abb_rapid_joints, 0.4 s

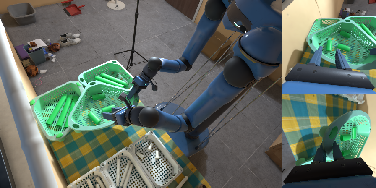R joints -39 3 119 4 -82 83, 448 106 135, 45 46 -76, 51 57 65, 25. L joints 25 7 129 37 -97 124, 534 284 240, 70 -33 -63, -61 -73 -31, 44. Torso joints 566. Base. Camera 457 650 922, -7 -58 -81, -99 -6 13
T_ROB_R: MoveAbsJ [-39.2,2.8,118.8,4.3,-81.6,82.5], vmax, fine, tool0;
T_ROB_R: g_MoveTo 24.8;
T_ROB_L: MoveAbsJ [25.4,7.4,129.0,37.0,-96.7,124.4], vmax, fine, tool0;
T_ROB_L: g_MoveTo 43.5;
Set_torso [566.4];
Set_base [0.0,0.0,0.0];

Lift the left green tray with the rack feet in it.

T_ROB_R: MoveAbsJ [-38.4,1.3,123.0,-4.7,-85.6,95.1], vmax, fine, tool0;
T_ROB_R: g_MoveTo 0.0;
T_ROB_L: MoveAbsJ [15.5,13.5,124.8,33.4,-100.9,96.7], vmax, fine, tool0;
